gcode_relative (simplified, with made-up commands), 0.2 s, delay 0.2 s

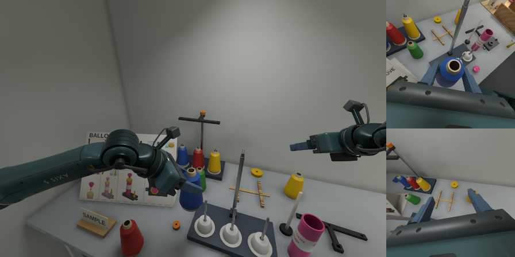R 485 -400 317, 79 0 -61, -1 -100 0, 80. L 431 -32 258, 25 -67 -70, -94 -35 0, 54. Base. Head -5 24. Camera 121 -8 559, 91 -8 -41, -9 -100 0

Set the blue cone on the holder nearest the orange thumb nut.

T2 G91 G1 X5.0 Y-13.5 Z-19.8 A0.0 B0.0 C0.0 S44.3
